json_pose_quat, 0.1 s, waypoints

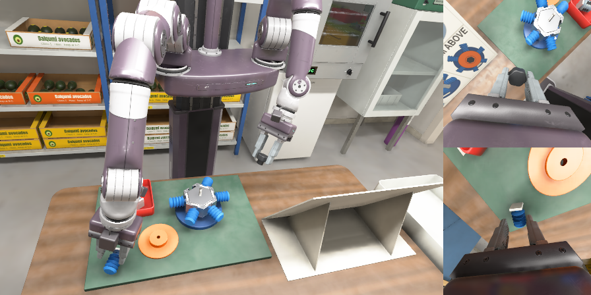R 487 -450 64, -3 -19 -98, 52 84 -17, 39. L 389 -2 169, 19 -39 -90, -91 -42 -1, 36. Base. Camera 876 -433 656, -69 40 -60, 42 90 12
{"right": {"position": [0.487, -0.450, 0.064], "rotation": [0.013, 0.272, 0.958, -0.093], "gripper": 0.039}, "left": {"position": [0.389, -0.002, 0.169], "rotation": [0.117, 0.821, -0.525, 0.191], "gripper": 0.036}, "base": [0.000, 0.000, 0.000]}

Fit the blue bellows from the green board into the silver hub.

{"right": {"position": [0.487, -0.452, 0.042], "rotation": [0.015, 0.267, 0.959, -0.093]}, "left": {"position": [0.389, -0.003, 0.169], "rotation": [0.119, 0.820, -0.526, 0.192], "gripper": 0.000}, "base": [0.001, 0.001, 0.000]}
